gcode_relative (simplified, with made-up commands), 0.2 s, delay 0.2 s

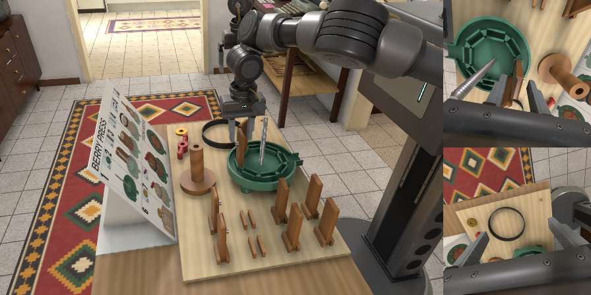R 486 -333 232, 0 0 -100, -100 0 0, 110. L 548 -34 163, 0 0 -100, 100 1 0, 38. Base. Camera 741 681 672, -15 -79 -60, -98 19 1

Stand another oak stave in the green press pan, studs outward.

T2 G91 G1 X7.8 Y12.6 Z24.6
